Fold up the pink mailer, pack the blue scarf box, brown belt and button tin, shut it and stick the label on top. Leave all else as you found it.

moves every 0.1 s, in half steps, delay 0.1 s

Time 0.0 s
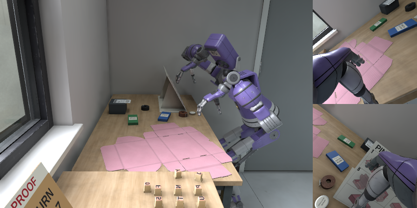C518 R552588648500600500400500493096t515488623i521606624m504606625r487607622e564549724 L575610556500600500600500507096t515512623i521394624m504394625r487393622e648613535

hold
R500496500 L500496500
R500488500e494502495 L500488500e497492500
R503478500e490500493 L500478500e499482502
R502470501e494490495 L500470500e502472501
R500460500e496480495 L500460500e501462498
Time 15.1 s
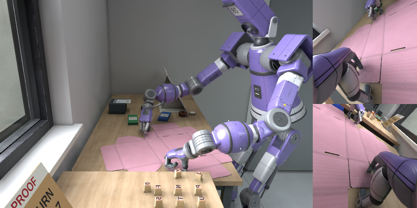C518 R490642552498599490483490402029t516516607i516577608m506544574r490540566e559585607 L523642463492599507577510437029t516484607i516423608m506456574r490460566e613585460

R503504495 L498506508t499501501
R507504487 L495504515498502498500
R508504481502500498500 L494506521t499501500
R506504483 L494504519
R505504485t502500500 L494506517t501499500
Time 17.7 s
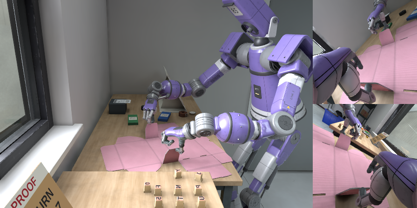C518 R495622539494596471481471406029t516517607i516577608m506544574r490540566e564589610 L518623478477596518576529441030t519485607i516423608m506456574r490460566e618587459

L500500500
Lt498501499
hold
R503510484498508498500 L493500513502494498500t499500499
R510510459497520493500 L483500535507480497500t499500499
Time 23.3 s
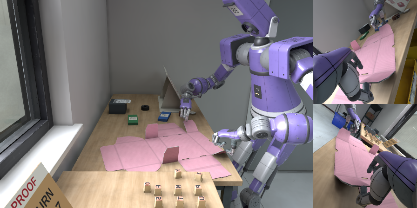C518 R547627566494596472484472405021t518524603i516577608m506544574r490540566e604587652 L575627489478596518573528438022t518477604i516423608m506456574r490460566e672579448

R519476449498506498500 L481476551502494500500t504502500
R514484460498506500500t501496501 L486484540502492500500t502504501
R508494479t500495502 L494494521t501505502
Rt499493502 Lt500506502
R502502498t499492503 Lt499507502
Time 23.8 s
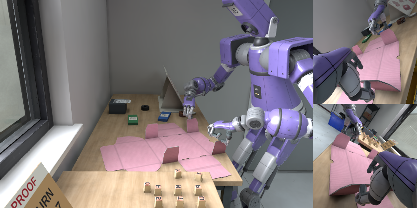C518 R549623558494596472481471406024t519522604i516577608m506544574r490540566e603590649 L572623497477596518576529441025t520480605i516423608m506456574r490460566e670584451

Rt499492502 Lt498505501
Rt499492502 Lt498504501
Lt498503500
Lt498502500
hold
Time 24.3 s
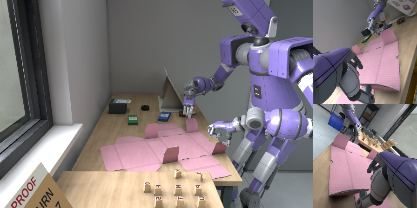C518 R549622558494596472481471406030t515515607i516577608m506544574r490540566e603590650 L572623497477596518576529441031t517485607i516423608m506456574r490460566e670584451

Lt498500499
hold
R507510483498508498500t503498500e518520481 L493500513502494500500t499499499
R515510458495520493500 L482500537507482497500
R518518442496530489500 L476506550507472493500
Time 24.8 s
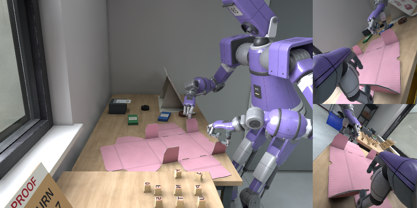C518 R551621553494596471471471409027t516518607i516577608m506544574r490540566e605593646 L570624502477595519581530449029t515484607i516423608m506456574r490460566e670588455

R515530444502532488500 L474512548504468491500
R512540451507532487500 L475522544503468486500t501500499
R507532456507532487500 L478530536501468484500
R505538464509532487500t500500499 L484540529502468482500
R503544474509532487500 L485546522502470482500
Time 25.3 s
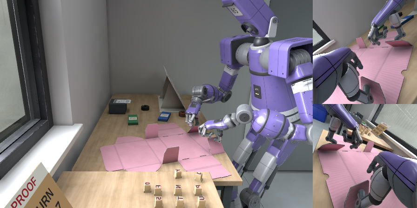C518 R553630542499598478445481418032t518513608i516577608m506544574r490540566e613605627 L565630511484597516594519473029t516483607i516423608m506456574r490460566e665604477

R504548482507530487500t499501499 L489550514503472484500
R500550490505528487500t499501499 L494552509504474489500
R500520490t498501499 L496520507504482493500
R505462487500502498500 L496460511501498496500
R502420488502488500500e466504485 L492416509496514499500
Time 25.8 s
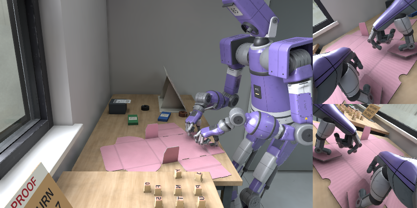C518 R554633538504598482431489428030t516516607i516577608m506544574r490540566e619609617 L563632515491598517599510489028t516483607i516423608m506456574r490460566e662608488

R496412497505480503500t500500499 L494410499494522501500t500501500
R478426510505476505500 L489424471491526502500
R452450527503474505500t501500500 L477448440494526501500
R432464541503474505500 L468466426494526501500
R425474546503478505500 L465480430494526501500e461472441
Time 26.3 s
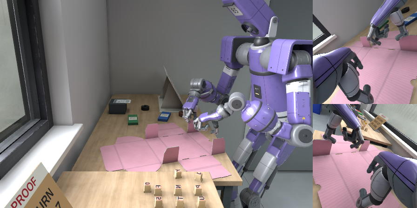C518 R545618543503599486448490415029t516516607i516577608m506544574r490540566e599606620 L558617504493599512594510468029t516484607i516423608m506456574r490460566e649603472

R427484550503480507500 L464492454494524501500
R430494555503480507500t499500500 L460508486490524498500
R432504562502482509500 L455528521489522496500
R436516563502484509500e480478529 L453546550487520493500
R440524565502486509500e487482524 L460558557489516494500
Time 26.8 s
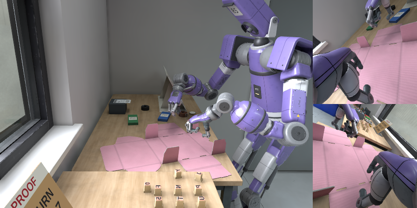C518 R526617559498599489464489407029t516516607i516577608m506544574r490540566e587598629 L547622503498600504585504448029t516484607i516423608m506456574r490460566e634600469

R439526567502486511500 L468572555493512496500
R441528568504488511500 L479576543496506499500
R444532566504488511500 L489568526
R453544560502490509500 L495556513
R465556550501494506500 L499544506
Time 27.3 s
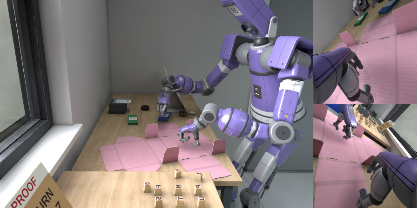C518 R511626576491599490476488404029t516516607i516577608m506544574r490540566e584593635 L542640513500600500582500443029t516484607i516423608m506456574r490460566e630603477

R478564540 L502532500
R489562526
R495556513502500500500 L502512498i500499500
R497544504
R498528500
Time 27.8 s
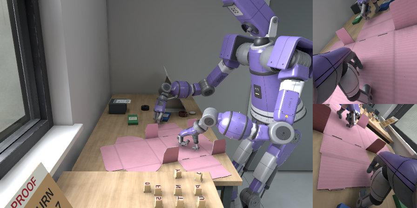C518 R508642583490599490478488403029t516516607i516577608m506544574r490540566e584595633 L542642513500600500582500443029t516483607i516423607m506456574r490460566e631603478

R498512498
hold
Li499499501
hold
R501504494
R503502486t501500500
R504502478502500500500
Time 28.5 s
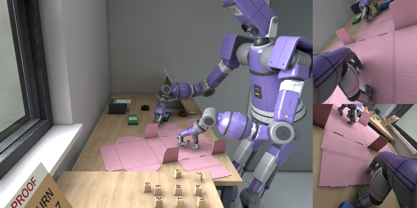C518 R508642582489599491477489403029t515516607i516577608m506544574r490540566e584595632 L542642513500600500582500443029t516483607i516423607m506456574r490460566e631603478

R505502475 Lt501501501
R506498479
R505492485494500499500
R503486486491500496500t503503499
R503478486487500495500 Li499498501
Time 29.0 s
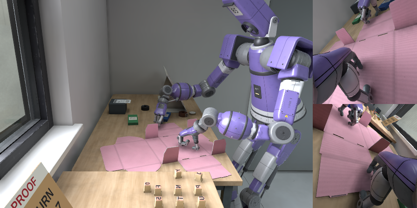C518 R509641579489599490478488403032t514513608i516577608m506544574r490540566e585596632 L542642513500600500582500443029t516484607i516423607m506456574r490460566e631603478

R503474484485498495500t504504498
R506472483485498493500t505505497
R508468479486498491500
R511466474487496491500t506505497
R513464466486492491500t506505497 L502512500i499498501
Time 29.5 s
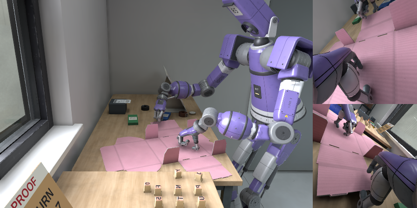C518 R509632577495597478479477405029t514516607i516577608m506544574r490540566e583594632 L542642513500600500582500443029t515484607i516423607m506456574r490460566e631603477

R516466460486490491500
R518470453486490491500t506503498 Lt502500500
R521478449490488490500
R524484444493488493500t503498500
R524492440499490496500t502497501e496512471
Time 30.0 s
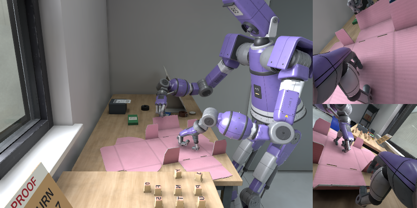C518 R513624567504595469486470406024t518522605i516577608m506544574r490540566e579594628 L542642513500600500582500443029t515483607i516422607m506456574r490460566e631603477

R525500438506494499500t501495501 Lt502501500
R525510436514496503500t500495501 Lt503501500
R516508460515498505500t499495501
R496492509513500505500
R486468540511500504500t499497500
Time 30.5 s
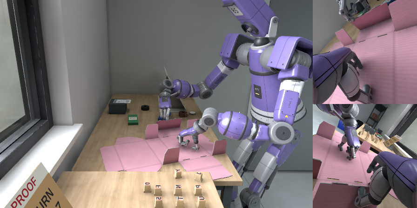C518 R518624555504598478491479403029t518517607i516577608m506544574r490540566e578595624 L542642513499600500582501443029t516483607i516422607m506456574r490460566e631603477

R484446540511500504500t499498500
R495442515509502504500t498499500
R511454486508504502500t498501500
R527476458510508500500 L504496493i499498501
R539502437511512498500 L506464479500502500500t503501500
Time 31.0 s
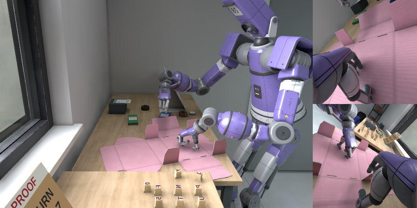C518 R518612559500599488489488401030t516515607i516577608m506544574r490540566e574592627 L542642513500600500582500443029t516484607i516422608m506456574r490460566e631603477

R548516424510512500500 L511448455502504502500t500501500
R554522417510512500500e514528452 L520460433504506503500t498500500i500501499
R548528422508512500500e515530448 L527482416504508503500
R543534429508512500500e516526450 L530490412504508503500i500502499
R537546438506508499500 L528490410503508505500
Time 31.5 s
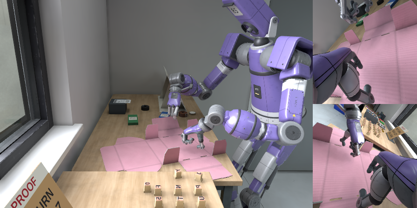C518 R530617539500600497478497403029t516516607i516577608m506544574r490540566e577599615 L547634497498600502579503438030t517484607i516422608m506456574r490460566e638598464

R529560449504504499500 L528490410503510505500
R521576457 L529490408504510503500e532474462
R513582464500502500500 L528490412505510503500
R511570476 L528496410504508503500
R506534489 L528502412504508503500
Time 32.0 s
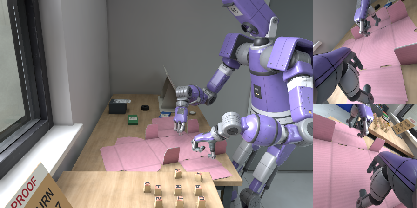C518 R537635527501600500474501403029t516516607i516577608m506544574r490540566e584603608 L554631473494600506573509432030t516484607i516423607m506456574r490460566e646590453

L529516418
L528534422500502500500
L522536443
L510520471
hold
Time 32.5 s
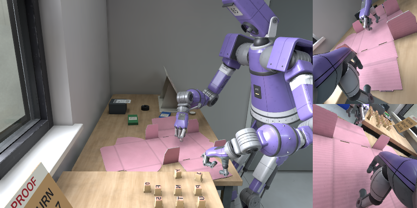C518 R537637526500600500474500403029t516516607i516577608m506544574r490540566e584603608 L561637454493599508571511430030t516484607i516423607m506456574r490460566e649588451

R500502500 L500500502
hold
R500508498 L502506500
R501518496 L502516498
R501526496500498500500 L502524500
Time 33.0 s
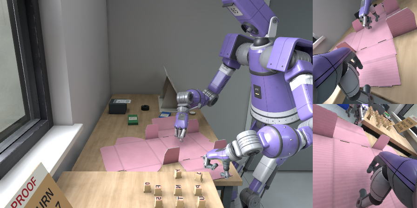C518 R537639526500600500474500403029t516516607i516577608m506544574r490540566e584604607 L561638453493599507571510430030t516484607i516423607m506456574r490460566e649588451

R501528496 L500526502
R501522496 L500522502
R500512498 L497512504
L496506507
L493504515498498500500t500499500
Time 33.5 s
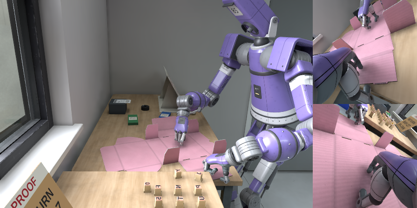C518 R537642525500600500475500403029t516516607i516577607m506544574r490540566e585604607 L561642454493599507571510430029t516484607i516423607m506456574r490460566e648589452

L493500517
L496492511504500501500
Ri500501500 L494486509509502504500t501498499
Rt501501500 L494480509511500504500
L493474513513500505500t502497498
